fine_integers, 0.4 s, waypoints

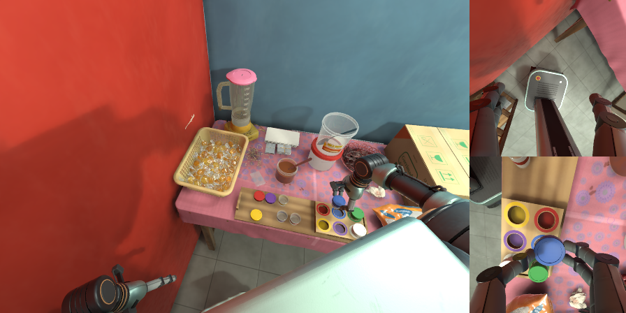R 315 -554 105, 0 0 -100, 93 -37 0, 40, tips 0 -27 144, 12 31 147, -12 29 146. L 272 179 130, 6 -18 -98, 17 -97 19, 126, tips 0 75 145, 12 -74 147, -12 -74 147. Base. Camera 121 -30 863, 57 -23 -79, -37 -93 0
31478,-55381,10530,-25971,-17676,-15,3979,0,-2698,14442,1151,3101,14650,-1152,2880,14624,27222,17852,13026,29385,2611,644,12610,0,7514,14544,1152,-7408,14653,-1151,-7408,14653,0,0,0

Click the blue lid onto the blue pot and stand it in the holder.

29086,-56500,8552,-27781,-14659,-19,2475,0,53,13345,1152,616,13944,-1152,663,13938,27221,17851,13018,29380,2612,646,12610,0,7516,14543,1151,-7409,14653,-1151,-7409,14653,7,-10,1
